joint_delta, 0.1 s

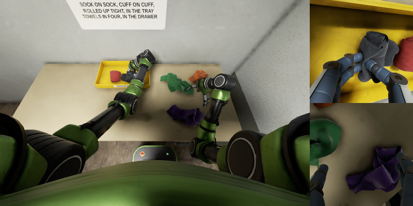R joints 16 4 129 32 -104 142, 466 -275 938, 0 0 -100, -79 -61 0, 126, tips 0 -75 145, 12 74 147, -12 74 146. L joints -17 41 54 -56 -101 -82, 705 170 871, 11 26 -96, 3 96 27, 0, tips 0 13 145, 12 -5 147, -12 -4 147. Torso joints 588. Base. Head 0 63. Camera 98 -1 1573, 45 0 -89, 0 -100 0

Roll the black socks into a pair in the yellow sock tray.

Rt500500500i500500500m500500500 L521488565589490465499t500476487i500519490m500520489 B500500500 E500500
